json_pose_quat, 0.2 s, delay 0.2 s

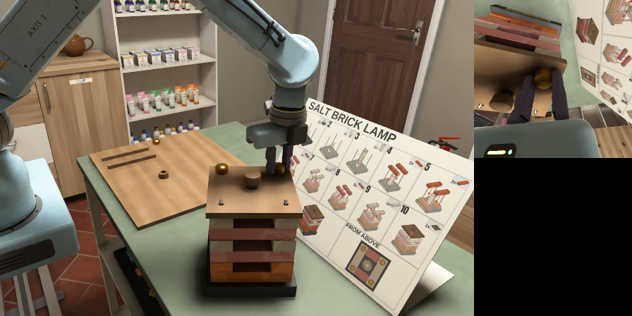R 553 -275 208, 0 0 -100, 99 -11 0, 25. Base. Camera 119 -741 544, 51 73 -46, 83 -56 2
{"arm": {"position": [0.553, -0.275, 0.208], "rotation": [0.000, -0.744, -0.668, -0.001], "gripper": 0.025}, "base": [0.000, 0.000, 0.000]}

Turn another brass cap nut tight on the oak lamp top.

{"arm": {"position": [0.546, -0.285, 0.209], "rotation": [0.001, -0.964, -0.266, 0.000], "gripper": 0.000}}
